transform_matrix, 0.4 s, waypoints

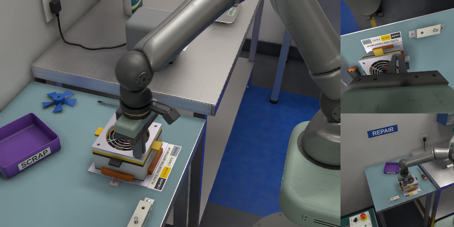R 475 275 897, 0 -1 -100, 12 99 -1, 7. Base. Camera 191 894 1586, 24 -72 -65, -95 -32 0
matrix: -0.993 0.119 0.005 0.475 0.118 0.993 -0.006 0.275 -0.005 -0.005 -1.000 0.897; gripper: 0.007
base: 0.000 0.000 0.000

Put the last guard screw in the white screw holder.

matrix: -0.891 -0.454 0.001 0.475 -0.454 0.891 0.001 0.275 -0.002 0.000 -1.000 0.899; gripper: 0.000
